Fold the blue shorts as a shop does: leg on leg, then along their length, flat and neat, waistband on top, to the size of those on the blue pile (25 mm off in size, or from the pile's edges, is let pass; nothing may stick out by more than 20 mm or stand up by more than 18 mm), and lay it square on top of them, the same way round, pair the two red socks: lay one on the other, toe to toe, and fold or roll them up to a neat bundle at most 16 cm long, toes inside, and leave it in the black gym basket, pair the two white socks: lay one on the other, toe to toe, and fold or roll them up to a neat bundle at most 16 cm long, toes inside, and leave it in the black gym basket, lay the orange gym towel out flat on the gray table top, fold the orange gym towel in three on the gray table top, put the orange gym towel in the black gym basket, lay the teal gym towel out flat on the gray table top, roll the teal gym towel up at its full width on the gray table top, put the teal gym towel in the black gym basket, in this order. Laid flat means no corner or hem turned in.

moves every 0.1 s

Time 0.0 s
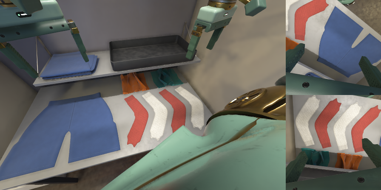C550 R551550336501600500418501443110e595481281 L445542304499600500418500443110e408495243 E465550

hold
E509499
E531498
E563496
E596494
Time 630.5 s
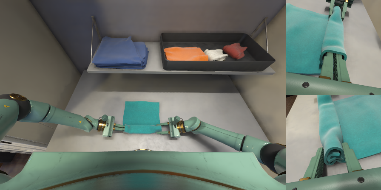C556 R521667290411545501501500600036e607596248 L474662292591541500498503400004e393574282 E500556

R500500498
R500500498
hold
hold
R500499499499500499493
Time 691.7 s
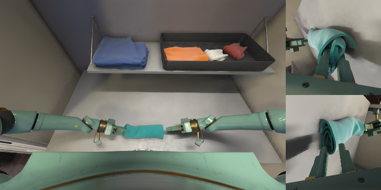C556 R535655287414550501452418469023e619568268 L475660289587550499458574553016e385576272 E500556

R504495500491505500500
hold
hold
hold
R500500500498502500503
R501500499495503501505
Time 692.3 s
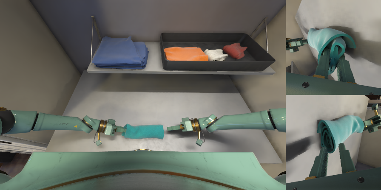C556 R536654287414550501451416477025e619567269 L475660289587550499458574553016e385576272 E500556

R501500499493504501500
R501499499492505500500
R501499499491505500500
R501499499490505501504e498497505
R501499500490506501500
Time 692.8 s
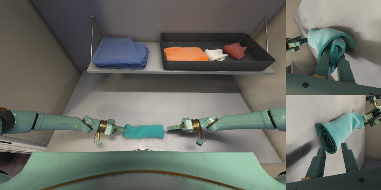C556 R536654286413549500451413495032e619566270 L475660289587550499458574553016e385576272 E500556

R501500500489506500503
R500500499488506500500
R500499499488507501504
R500499499488508501500e502501497
R501499499487508501505
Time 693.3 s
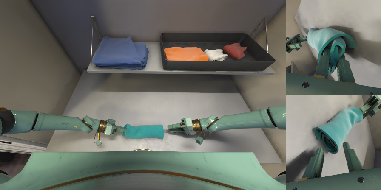C556 R537654286413549501452415522039e619565271 L475660289587550499458574553016e385576272 E500556

R500500499487507501500
R499500500486507501508e499500500
R499500500486508500500
R500500500486508500507e501501498
R499500500485508501500
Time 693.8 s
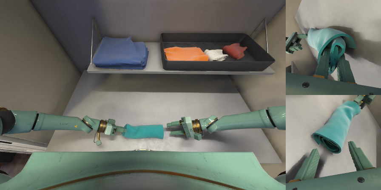C556 R537654286412548501459424550059e618566271 L475660289587550499458574553016e385576272 E500556

R498500499485509501508
R498500500485508501500
R498501500485508501507
R497501500485508500500
R497501500486508500508
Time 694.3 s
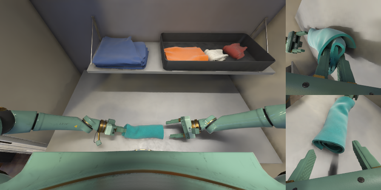C556 R535655286412547501470443576074e617565273 L475660289587550499458574553016e385576272 E500556

R497501499486508501500
R496501499486508501507
R495502500486507500500
R494504500487507500508
R492505500487507500500
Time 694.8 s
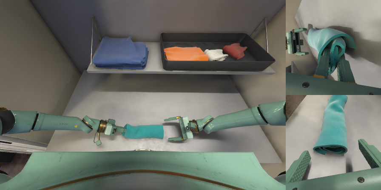C556 R533656286412547501483465592097e614566276 L475660289587550499458574553016e385576272 E500556

R491505499487507500506
R490506500489506500500
R489507500490506500500
R487508500491505500500
R484510499493504499500
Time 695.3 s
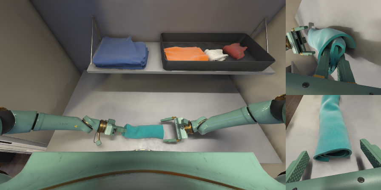C556 R527660286412547501494486599103e609570279 L475660289587550499458574553016e385576272 E500556

R482511500495503499500
R481511500496502499500
R482509499497502499500
R485507500
R492504500
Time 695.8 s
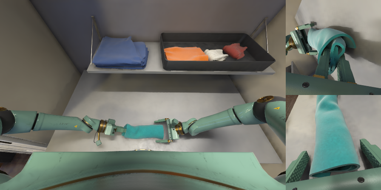C556 R517665286413548501497493600103e602577281 L475660289587550499458574553016e385576272 E500556

R498501500500500500500
hold
hold
R500499500500500499489
R500499500500500499477
R501499501
